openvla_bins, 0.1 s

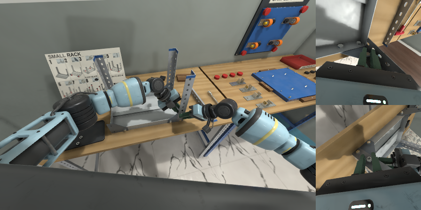R 133 60 611, -66 22 71, -74 -31 -59, 19. L 119 31 632, 65 58 50, 76 -55 -35, 12. Base. Head 5 49. Camera 575, 0 -66 -75

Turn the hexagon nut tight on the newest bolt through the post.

127 128 128 134 151 108 63 128 128 128 128 128 128 0 128 128 128 128 128
